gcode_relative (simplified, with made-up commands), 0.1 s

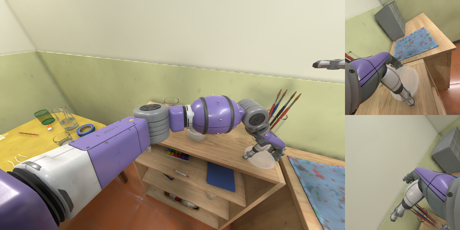R 533 -219 1305, 89 43 -14, 44 -90 2, 96, tips 15 -12 123, 21 106 124, 4 106 125, -13 107 122. L 510 -191 971, -2 -4 -100, -34 94 -3, 96, tips 15 11 123, 21 -100 125, 4 -102 125, -13 -98 122. Camera 150 32 1367, 74 29 -61, 37 -93 0

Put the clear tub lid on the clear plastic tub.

T2 G91 G1 X0.4 Y5.1 Z7.4 A0.0 B0.0 C0.3 S83.0
